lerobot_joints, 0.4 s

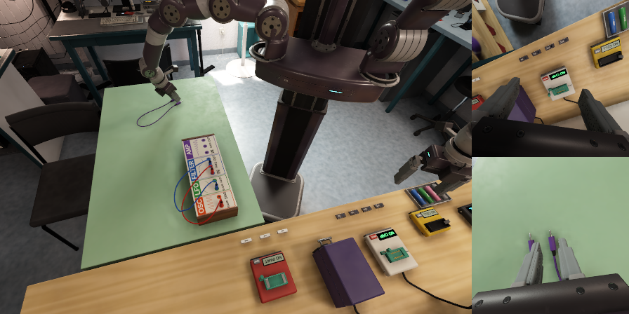R joints 79 77 11 64 -30 45 -33, 62 -616 48, -39 16 -91, 37 93 0, 28. L joints 23 19 29 102 0 30 -23, 390 326 265, 0 0 -100, 0 100 0, 94. Torso joints 909. Base. Camera 842 -65 765, -59 -16 -79, -32 95 4
{"right_j1.pos": 79.2, "right_j2.pos": 77.5, "right_j3.pos": 11.0, "right_j4.pos": 64.2, "right_j5.pos": -29.6, "right_j6.pos": 45.5, "right_j7.pos": -33.0, "right_grip.pos": 29, "left_j1.pos": 22.9, "left_j2.pos": 18.7, "left_j3.pos": 28.6, "left_j4.pos": 102.4, "left_j5.pos": -0.1, "left_j6.pos": 30.3, "left_j7.pos": -22.8, "left_grip.pos": 100, "t1.pos": 908.7, "forward.pos": 0.0, "left.pos": 0.0, "turn_left.pos": 0.0}

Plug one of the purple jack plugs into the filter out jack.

{"right_j1.pos": 79.1, "right_j2.pos": 77.1, "right_j3.pos": 11.3, "right_j4.pos": 64.6, "right_j5.pos": -29.7, "right_j6.pos": 45.1, "right_j7.pos": -32.6, "right_grip.pos": 29, "left_j1.pos": 22.9, "left_j2.pos": 18.7, "left_j3.pos": 28.6, "left_j4.pos": 102.4, "left_j5.pos": -0.1, "left_j6.pos": 30.3, "left_j7.pos": -22.8, "left_grip.pos": 100, "t1.pos": 908.7, "forward.pos": 0.0, "left.pos": 0.0, "turn_left.pos": 0.0}
